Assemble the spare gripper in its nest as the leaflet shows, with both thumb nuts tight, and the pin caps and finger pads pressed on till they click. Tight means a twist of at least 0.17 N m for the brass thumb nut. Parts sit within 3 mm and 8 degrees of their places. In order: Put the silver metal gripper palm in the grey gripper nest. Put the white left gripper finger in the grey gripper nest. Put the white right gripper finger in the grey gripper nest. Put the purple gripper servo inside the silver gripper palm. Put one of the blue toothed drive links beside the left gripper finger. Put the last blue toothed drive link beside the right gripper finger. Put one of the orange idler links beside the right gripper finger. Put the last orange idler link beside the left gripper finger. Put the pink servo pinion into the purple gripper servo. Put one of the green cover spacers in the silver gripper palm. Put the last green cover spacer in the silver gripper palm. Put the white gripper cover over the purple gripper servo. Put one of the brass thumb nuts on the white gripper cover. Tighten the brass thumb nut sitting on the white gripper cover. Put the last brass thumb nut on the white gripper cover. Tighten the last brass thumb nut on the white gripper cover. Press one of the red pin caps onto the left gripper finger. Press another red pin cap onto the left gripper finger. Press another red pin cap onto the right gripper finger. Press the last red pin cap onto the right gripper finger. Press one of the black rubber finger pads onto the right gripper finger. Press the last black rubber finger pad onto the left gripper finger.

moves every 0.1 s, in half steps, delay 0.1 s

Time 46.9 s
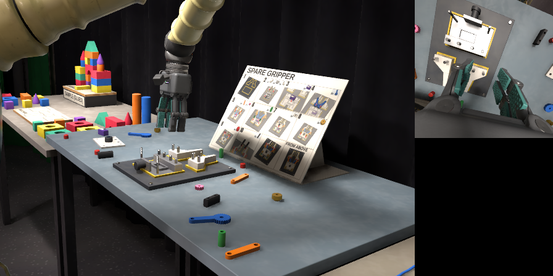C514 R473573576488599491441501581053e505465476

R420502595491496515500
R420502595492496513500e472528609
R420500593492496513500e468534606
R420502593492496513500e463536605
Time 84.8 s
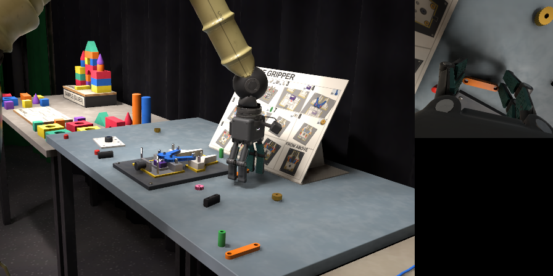C514 R527594536501600501440501420076e460438527

R462408505500520500500e414446513
R429424511500538500500e396452526
R401456517498552502500e405458517
R387486516500558502500e427462501
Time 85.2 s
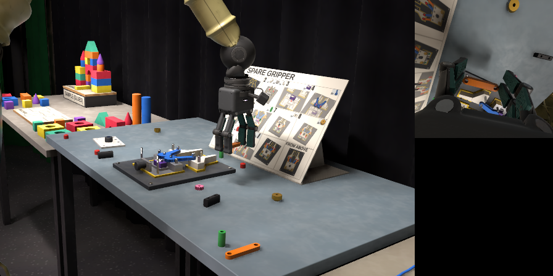C514 R516576537502600501426502433076e443427528

R390504514500558502500e447466488
R402510515500552502500e464472485
R425522513500540502500e484490497
R450534509502526502500e508504501
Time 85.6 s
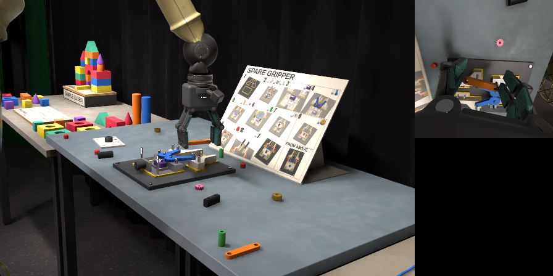C514 R494577540501600500405501468076e430419527

R477534506502512502500e523508496
R494522501e526506491
R498510500500500500500e518502493
R500504500
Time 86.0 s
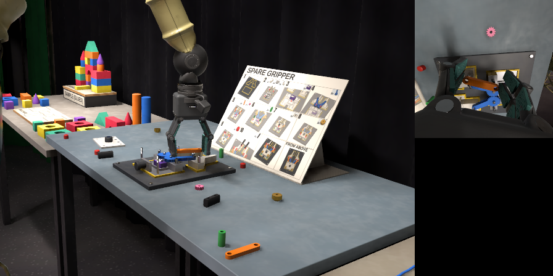C514 R489583541500600501403500476076e432420527

hold
hold
hold
hold
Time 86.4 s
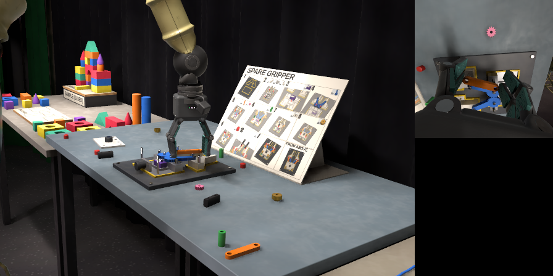C514 R490584541501600501403501476076e433420527

hold
hold
R498502500
R498506502
R499510504
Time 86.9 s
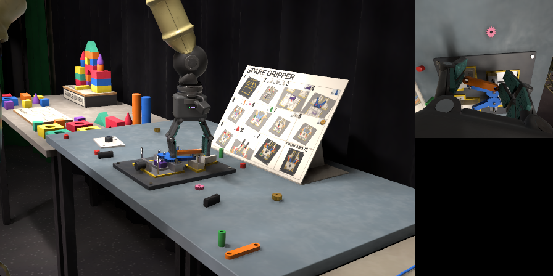C514 R489584541501600501403501476076e434421527

R502512502
R500510500
R500510500
R500510500
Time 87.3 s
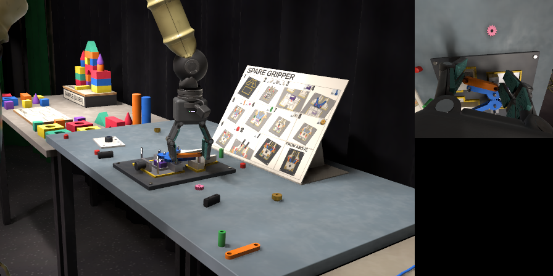C514 R489586541501600501403501476076e435422527

R500510500
R498510500
R498510500
R500510502
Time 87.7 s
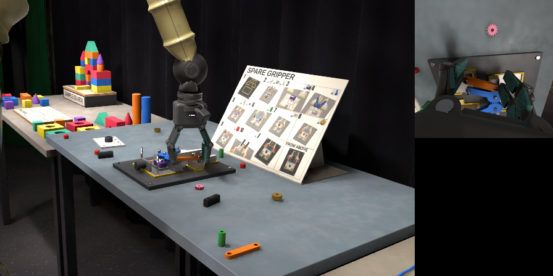C514 R489589541501600501403501476076e437423528

R500510502
R500508500
hold
hold
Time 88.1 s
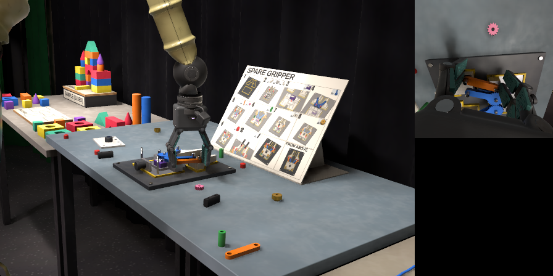C514 R489590541501600501403501476076e439424528

R500500500
hold
hold
hold
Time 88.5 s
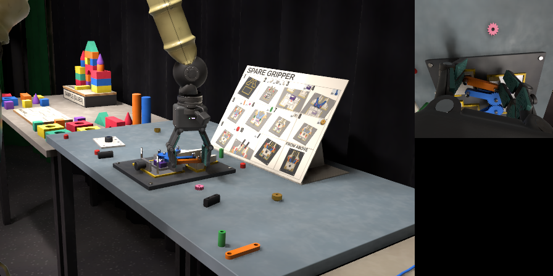C514 R489590541501600501403501476076e439424528

R500500500500500500510
R500500500500500500505
hold
hold
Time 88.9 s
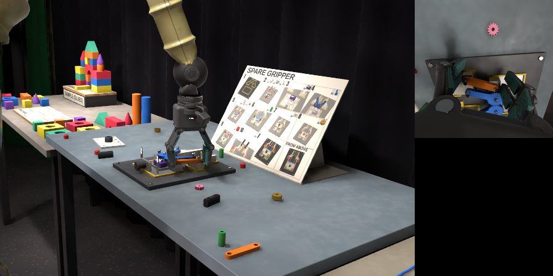C514 R490590541501600501403501476081e439425528

R498494500
R498482500
R500464498
R501444492
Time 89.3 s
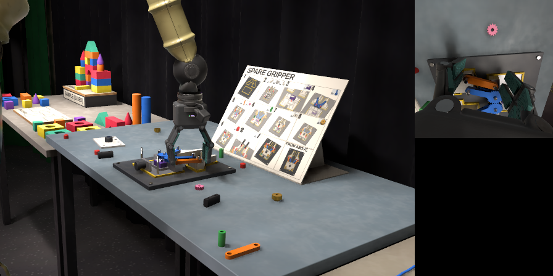C514 R489588541501600501403501476081e438423528

R505436472500498500500
R514446435500492500500
R524464403500490500503
R531486388500490500500
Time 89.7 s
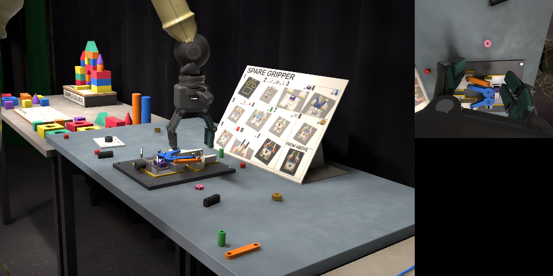C514 R491577534501600501404501474081e432415521

R529498385500488502504
R527500385498486502500
R529500385498488500500
R527502385498488500500
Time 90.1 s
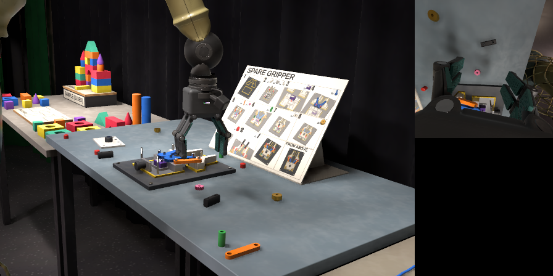C514 R498575507500600501407501464086e443410502

R529502383498488500503
R529500383498488500500
R527500385498488500500
R527500385498488500500
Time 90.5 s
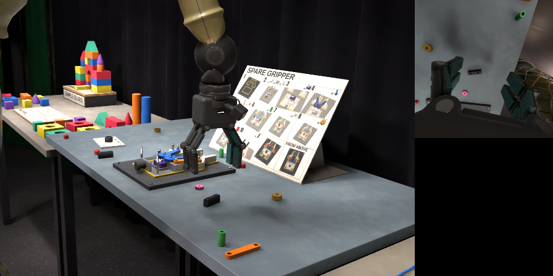C514 R505575481500600502410501456089e453409483

R529500383498488500503
R529502385498488500500
R528510391498490500500
R525530407498492500500e541524430
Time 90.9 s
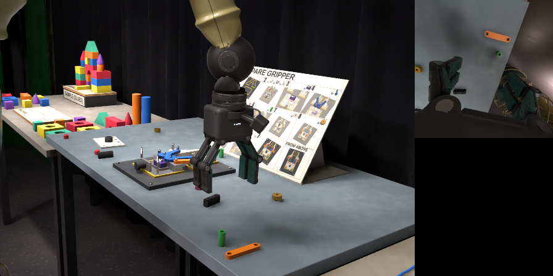C514 R511576456500600502415501448092e459409463

R519548430496494499500e550534446
R511558459496496499500e552540471
R505552485e545536490
R500534498e529524499
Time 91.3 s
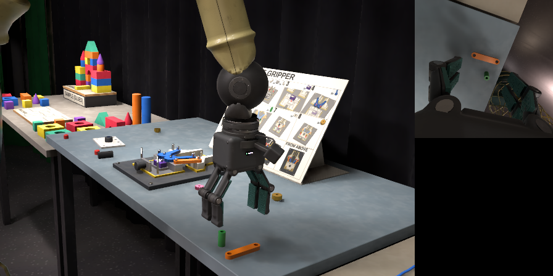C514 R515586443500600501417500444092e469416450

R500516500e516512501
R500506500500500498500e508504501
Re502502500
R498502502
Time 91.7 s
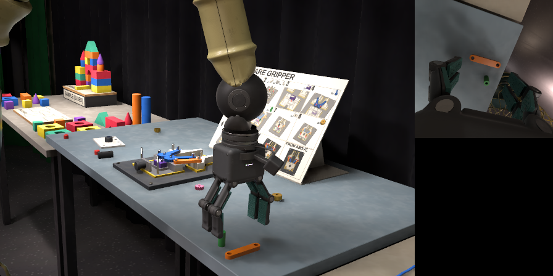C514 R515590443500600501417501444092e474419449

hold
hold
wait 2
R502510500
R504522501500498500500
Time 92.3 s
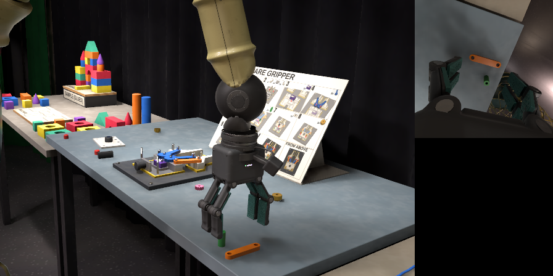C514 R515590443501600501417501444092e474419449

R504534501
R504536501
R500528500
R500518500
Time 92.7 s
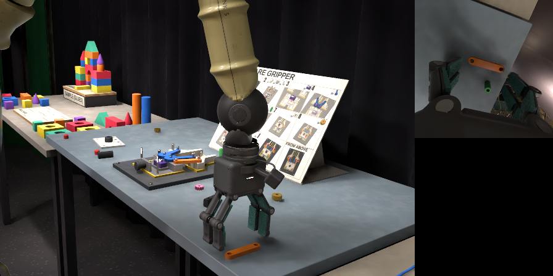C514 R516597443500600501418501443092e479424449

R498510500
hold
hold
R500498502500500500491
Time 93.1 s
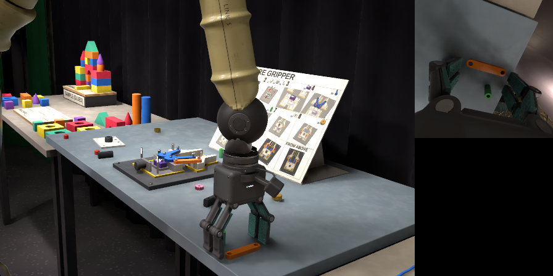C514 R516600443500600501417501444092e481427448

hold
hold
hold
R498498500500500500460
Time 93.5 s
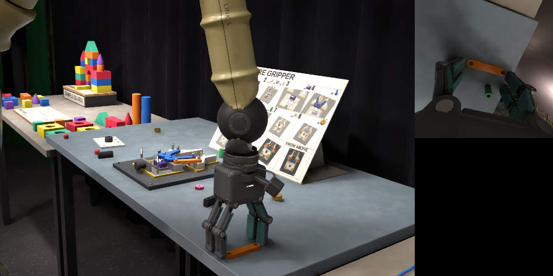C514 R516599443500600501417501443083e481427448

R498498500498500500460
R500498500498500500460
R500500502500500500490
R500500502500500500490
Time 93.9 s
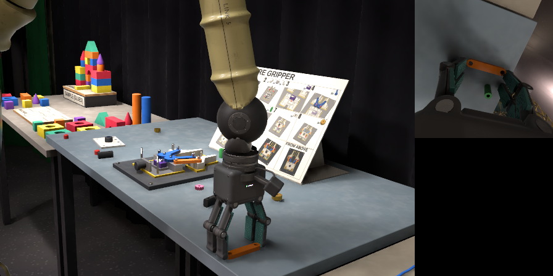C514 R516599443500600500418500443076e481427449

R498500500500500500490
hold
hold
R500498500
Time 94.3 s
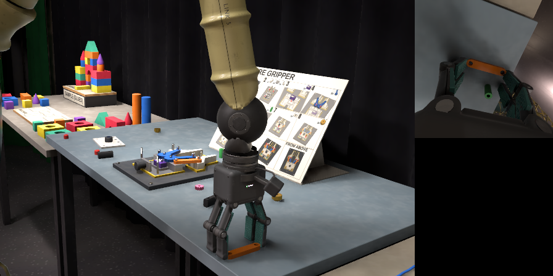C514 R516599443500600500418500443076e481427449

hold
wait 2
R500482500
R500460500
R498428502
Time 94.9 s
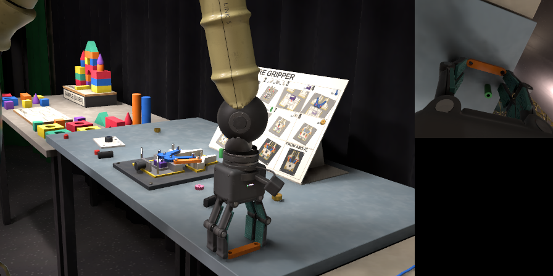C514 R516599443500600500417500443076e480425449

R494404509
R485402538500496500500
R473420570500494502500
R466454597498492502500
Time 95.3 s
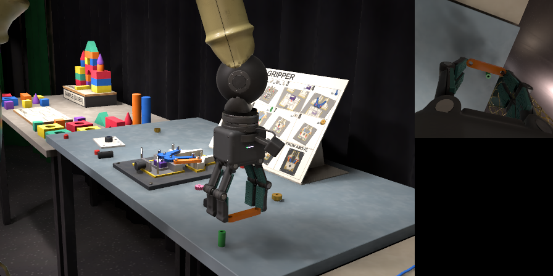C514 R514580447501600501418501442076e465413453

R461484615500490502500
R456500620502490502500e473492568
R456502620502490500500e472494564
R454500620502490500500e470496566
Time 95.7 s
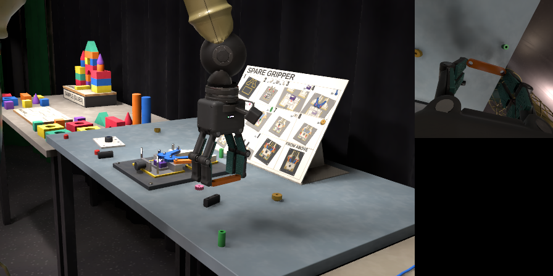C514 R506574470500600499422500437076e455407471

R455500622502490500500e467498569
R455500622502490500500e467500569
R455500622502490500500e465502569
R456500620502490500500
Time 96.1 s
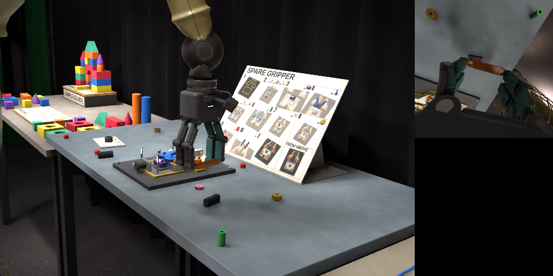C514 R496574496500600499427500432076e447407488

R455502622502490500500
R455502622502490500500
R455500622502490502500
R455500622502490502500
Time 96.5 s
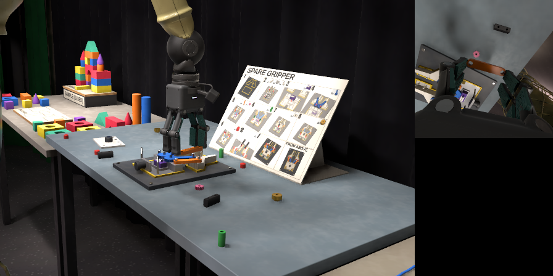C514 R488574519501600499431500427076e436408505

R457500622504488501500
R455500622504490501500
R456502620502490500500e460518550
R458506616502490500500e483520538
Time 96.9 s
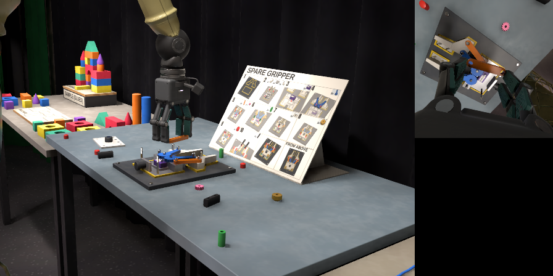C514 R477574548500600499438500422076e425412519

R463514605502492502500e512520523
R474530577502494500500e538524515
R485542548502496500500e541528518
R491536525
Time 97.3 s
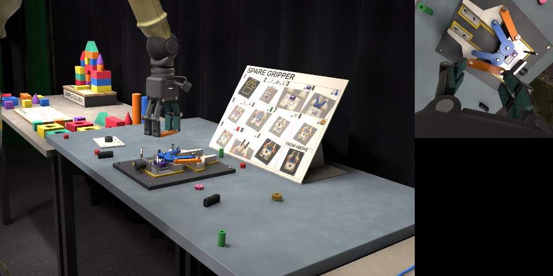C514 R469577569500600499443499418076e424417527

R494524509502498500500
R498512502
hold
hold
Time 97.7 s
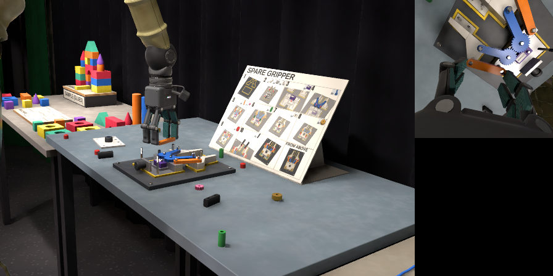C514 R468583573500600500444500417076e428420530

R500500500
hold
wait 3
R500502500
R500506500
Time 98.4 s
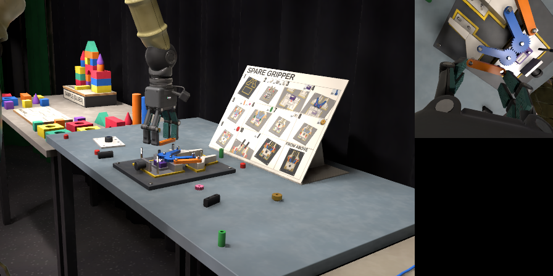C514 R468583572500600500444500417076e429421530

R500508500
R500510500
R500510500
R500510500
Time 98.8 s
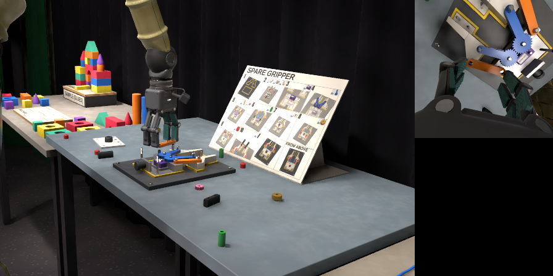C514 R468585572500600500444500417076e430422530

R500510502502500500500
R500510502
R500510500
R500510500
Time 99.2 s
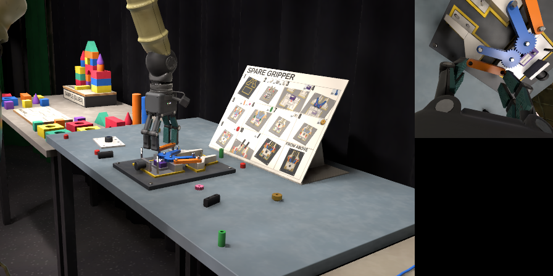C514 R468587573500600501444500417076e431423531

R500510500
R500510500
R500510500
hold
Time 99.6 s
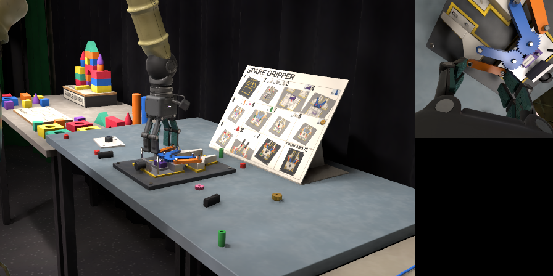C514 R468590573500600501444500417076e433425532

hold
R500502500500500500510
R500502500500500500505
hold
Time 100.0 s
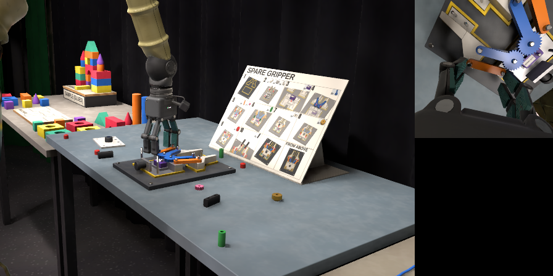C514 R468590573500600501444500417076e432425533

hold
R498496500
R498484500
R500468500
